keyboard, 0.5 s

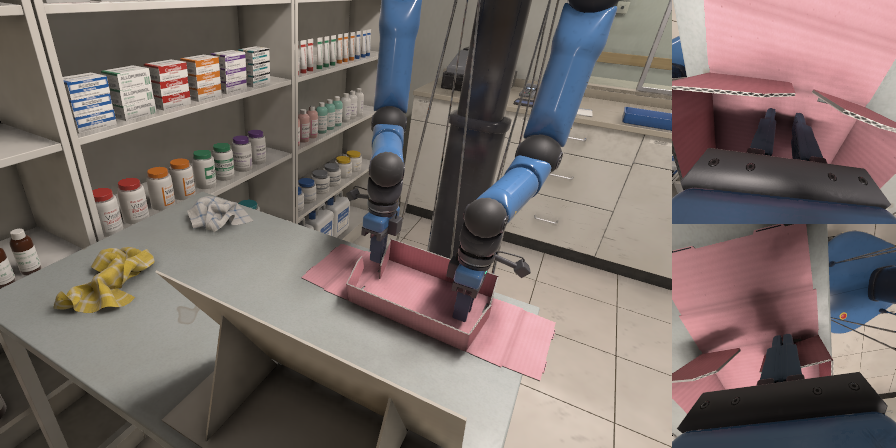R 124 580 863, 0 100 0, 53 0 85, 2. L 295 604 706, 0 100 0, -50 0 -87, 26. Base. Camera 1439, 2 50 87, 100 -4 0

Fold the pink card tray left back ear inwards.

R> d40 s10 z4 L> x1
